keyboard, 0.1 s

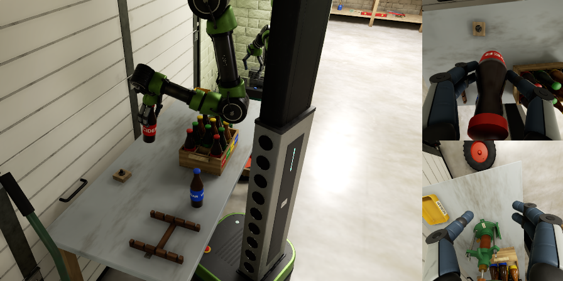R 268 797 1939, 0 100 0, 88 0 -48, 68, tips 0 -43 145, 12 42 147, -12 42 147. L -235 734 1223, -16 98 6, 51 3 86, 46, tips 0 31 145, 12 -32 147, -12 -32 147. Base. Camera 1040, 1 56 83, 100 -2 0

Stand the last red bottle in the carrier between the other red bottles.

L> d20 r3 w17 k1 e2 l1 x15
